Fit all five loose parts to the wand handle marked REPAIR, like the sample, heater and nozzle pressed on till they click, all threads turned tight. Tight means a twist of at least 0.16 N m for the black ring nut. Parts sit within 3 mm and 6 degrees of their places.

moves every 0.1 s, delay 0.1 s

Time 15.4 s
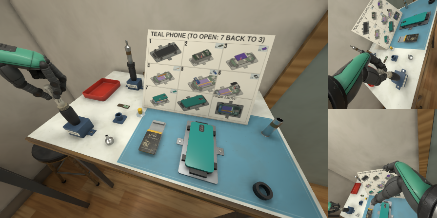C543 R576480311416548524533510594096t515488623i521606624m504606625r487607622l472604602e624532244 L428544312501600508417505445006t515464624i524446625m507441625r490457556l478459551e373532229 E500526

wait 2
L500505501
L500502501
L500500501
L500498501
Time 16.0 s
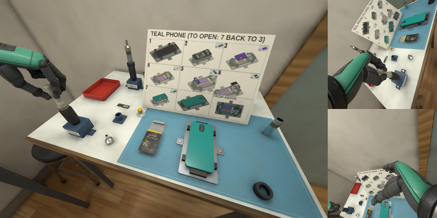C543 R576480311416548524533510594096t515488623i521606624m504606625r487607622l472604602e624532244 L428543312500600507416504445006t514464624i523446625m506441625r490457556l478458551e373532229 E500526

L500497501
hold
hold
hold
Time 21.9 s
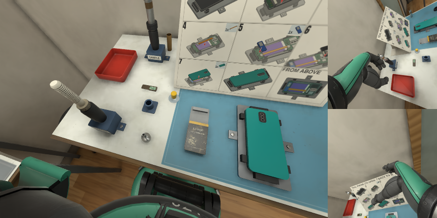C561 R597474294425548545556510582096t515488623i521606624m504606625r487607622l472604602e626526217 L454507333502600506405504469030t515476624i524431625m506431625r490460566l479461560e394525288 E516545

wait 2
L501489501500502500500t500501500i500499500m500499500e505492505
L505478503500505500500e512483511
L516470510500508500500m500499500e521472517
L528470518499509501500i500499500e529466520
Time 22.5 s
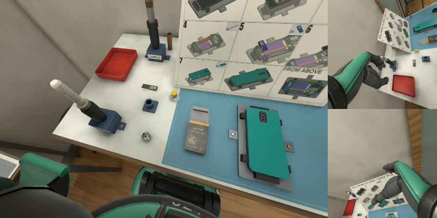C561 R597473294425548545556510582096t515488623i521606624m504606625r487607622l472604602e626526217 L454502333502600506404504472031t515476624i524430625m506430625r490460566l479461560e396522290 E516545

L539480526499510501500e538472523
L546492530500511501500e543479524
L550499533500511500500
L549503533500511500500
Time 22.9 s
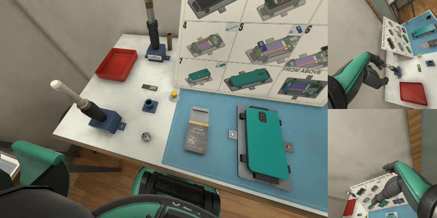C561 R597473294425548545556510582096t515488623i521606624m504606625r487607622l472604602e626526217 L469494342501600504401502486032t515476624i524430625m506430625r490460566l479461560e411511299 E516545

L549506533500511500500
L548513531501511501500
L544524528501511501500
L539534525500511500500
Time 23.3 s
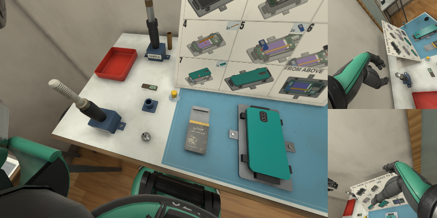C562 R597473294425548545556510582096t515488623i521606624m504606625r487607622l472604602e626525217 L488496355501600502400501502032t515476624i524430625m506430625r490460566l479461560e432504305 E516545

L529546520500511500500
L520553515500511500500
L511558508500511500500
L505558503500512500500e494531505
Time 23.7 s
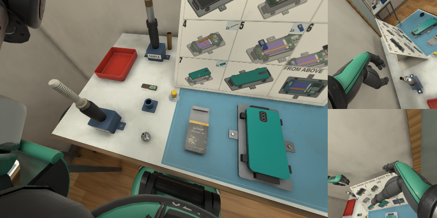C561 R597473294425548545556510582096t515488623i521606624m504606625r487607622l472604602e625525217 L501512363501600502402500517032t515476624i524429625m506430625r490460566l479461560e444508308 E516545

L501559501500512500500e491531503
L500558500499511501500e494529501
L499557499499510501500e496529501
L500551500499510500500e498525499
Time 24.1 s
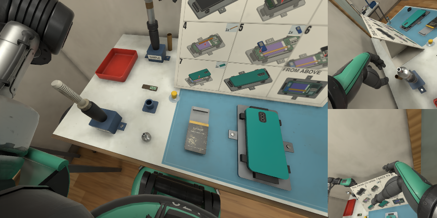C561 R597474294425548545556510582096t515488623i521606624m504606625r487607622l472604602e626526217 L503537365500600501406500533032t515476624i524429625m506430625r490460566l479461560e442521310 E516545

L500540500500507500500
L500529499500504500500
L499513499
hold
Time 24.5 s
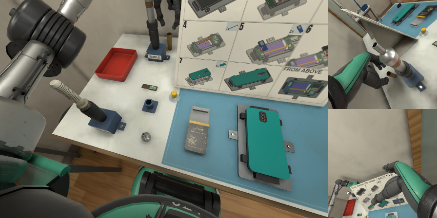C561 R597474294425548545556510582096t515488623i521606624m504606625r487607622l472604602e626526217 L502554364500600500410500543032t515476624i524429625m506430625r490460566l479461560e441529310 E516545

L500499500
hold
hold
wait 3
L501506499
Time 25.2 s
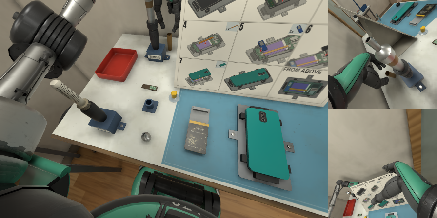C561 R597474294425548545556510582096t515488623i521606624m504606625r487607622l472604602e626526217 L502555364500600500410500543032t515476624i524429625m506430625r490460566l479461560e441530310 E516545

L503514498
L502521498
L501522499
L500521500
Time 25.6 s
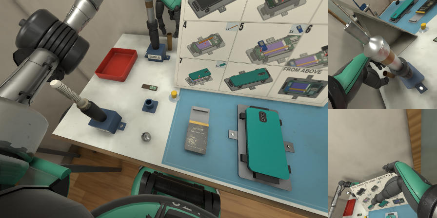C561 R597474294425548545556510582096t515488623i521606624m504606625r487607622l472604602e626526217 L503561364500600500410500543032t515476624i524429625m506430625r490460566l479461560e441532309 E516545

L500517500
L500510499
hold
hold
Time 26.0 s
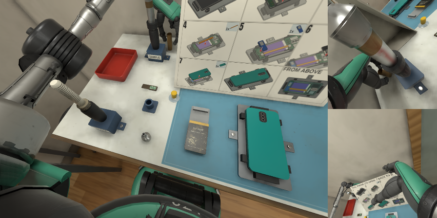C561 R597474294425548545556510582096t515488623i521606624m504606625r487607622l472604602e626526217 L503567364500600500410500543032t515476624i524429625m506430625r490460566l479461560e440536309 E516545

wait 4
Lt500495500i500504500m500505500
hold
Li500504500m500505500
Lt500496500i500504500m500505500
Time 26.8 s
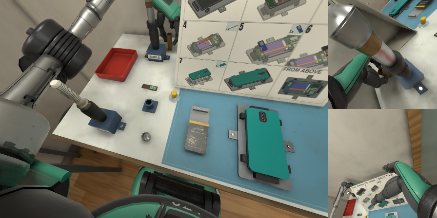C561 R597474294425548545556510582096t515488623i521606624m504606625r487607622l472604602e626526217 L503567364500600500410500543024t515472624i524433625m506434625r490460566l479461560e440536309 E516545

Li500504500m500505500
Lt500497500i500504500m500505500
Lt500496500i500504500m500505500
Lt500496500i500504500m500505500
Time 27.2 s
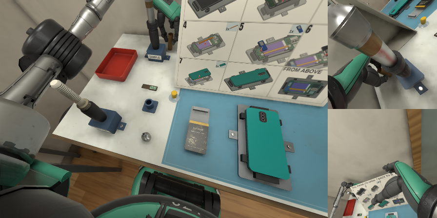C561 R597474294425548545556510582096t515488623i521606624m504606625r487607622l472604602e626526217 L503567364500600500410500543016t515469624i524437625m506440626r490460566l479461560e440536309 E516545

Lt500501500i500504500m500501500
Lt500498499i500501500m500502499
Lt501493498i499501499m500503498r500500499l500500499
Lt501487497i499502499m500505498r500500497l500500497
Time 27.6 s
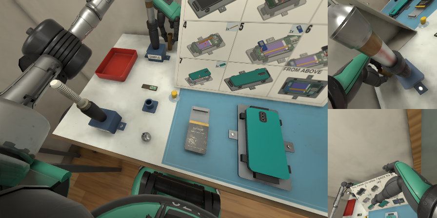C561 R597474294425548545556510582096t515488623i521606624m504606625r487607622l472604602e626526217 L503567364500600500410500543014t515470624i524440625m506441626r490460566l479461560e440536309 E516545

Lt501487496i499504498m500506497l501500497
Li499505499r500500497
L499497500t501489497i499506498r500500497l501499497
L499494500
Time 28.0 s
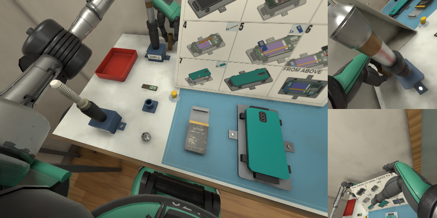C561 R597474294425548545556510582096t515488623i521606624m504606625r487607622l472604602e626526217 L503567364500600500410500543012t515467624i523439625m507442625r490460563l479461557e440536309 E516545

L500488500m499506498r500500497
L500484500r500500497l500500498
L500485500
L500492500m500505498r500499497l500500498
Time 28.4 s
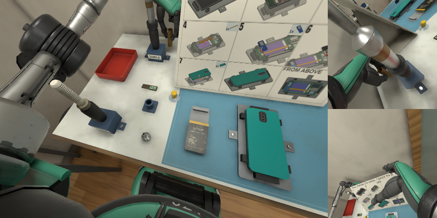C561 R597474294425548545556510582096t515488623i521606624m504606625r487607622l472604602e626526217 L503562364500600500410500543011t515467624i523440625m506442625r491460559l479460554e440534309 E516545

hold
hold
L499488500t500489497r499499499l500499499
L499475500500500499500
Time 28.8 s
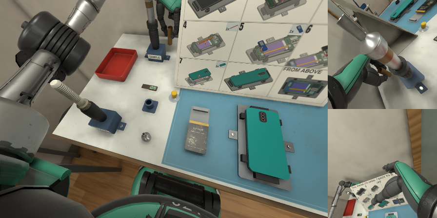C561 R597474294425548545556510582096t515488623i521606624m504606625r487607622l472604602e626526217 L503561364500600500410500543011t515467624i523440625m506442625r491459557l479460552e441533309 E516545

L498461502500501497500
L497454503500502494500r500498499l500499499
L494449505501503490500e504473500
L492448505503503487500
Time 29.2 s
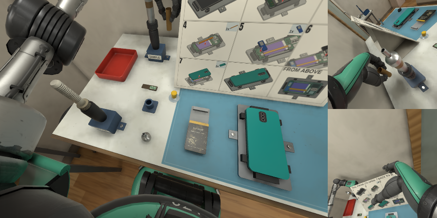C561 R597474294425548545556510582096t515488623i521606624m504606625r487607622l472604602e626526217 L502545365506600500411505545012t515467624i523440625m506442625r490458556l478459551e443527310 E516545

L491447503505503486500
L491448497507503487500
L492449489509501489500
L495452481510499491500
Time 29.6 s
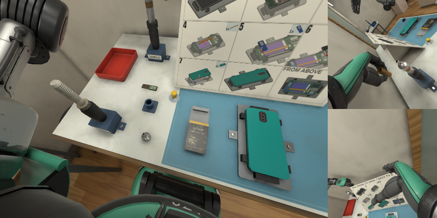C561 R597474294425548545556510582096t515488623i521606624m504606625r487607622l472604602e626526217 L500524365524597507415518549012t515467624i523440625m506442625r490457556l478458551e441518310 E516545

L498458470510495494500e464507494
L500466461508492496500e461510492
L502477453504490498500e463511491
L505487449498490501500e471509491
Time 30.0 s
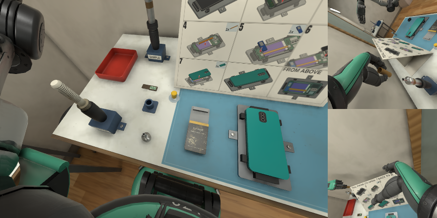C561 R597474294425548545556510582096t515488623i521606624m504606625r487607622l472604602e626526217 L499508353530593522412518545012t515467624i523440625m506442625r490457556l478458551e428520307 E516545

L507493448494491505500
L507496448490493508500
L507498448488495511500
L506498448488497512500
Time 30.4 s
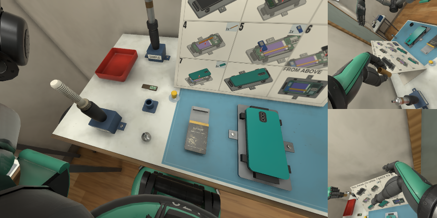C561 R597474294425548545556510582096t515488623i521606624m504606625r487607622l472604602e626526217 L501506332520596518406514533012t515467624i523440625m506442625r490457556l478458551e419522305 E516545

L506498450488498512500
L505498453489498511500e505489501
L504499462491498509500
L503499472494499506500
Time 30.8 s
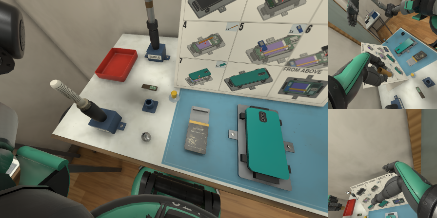C561 R597474294425548545556510582096t515488623i521606624m504606625r487607622l472604602e626526217 L502505312504600504404502528012t515467624i523440625m506442625r490457556l478458551e421518305 E516545

L502499485
hold
L499500500499500500500
hold
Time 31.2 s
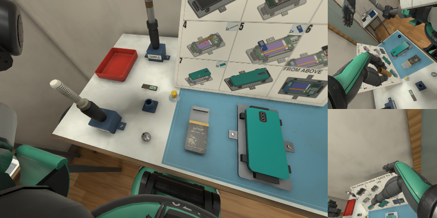C561 R597473294425548545556510582096t515488623i521606624m504606625r487607622l472604602e626526217 L502505306500600500404500527012t515467624i523440625m506442625r490457556l478458551e422516305 E516545

hold
hold
B499501501
B493505510
B482511527
